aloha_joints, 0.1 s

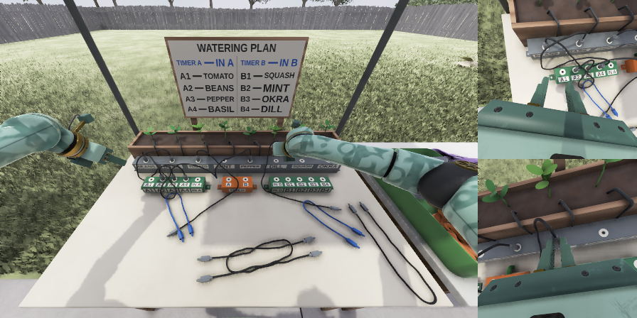R joints 83 34 -89 87 60 -70 84, 665 -178 137, 66 1 -75, 3 -100 1, 13. L joints 72 73 -64 96 102 -73 22, 558 420 194, 47 -16 -87, -34 -94 -1, 34. Torso joints 313. Base. Head 0 43. Camera 159 0 574, 73 0 -68, 0 -100 0
[1.260, 1.269, -1.123, 1.677, 1.773, -1.274, 0.383, 0.31, 1.444, 0.598, -1.548, 1.523, 1.043, -1.229, 1.465, 0.12, 0.313, 0.000, 0.000, 0.000, -0.001, 0.750]

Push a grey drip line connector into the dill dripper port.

[1.259, 1.269, -1.124, 1.676, 1.773, -1.272, 0.382, 0.31, 1.411, 0.551, -1.564, 1.454, 0.950, -1.194, 1.515, 0.00, 0.313, 0.000, 0.000, 0.000, -0.002, 0.750]
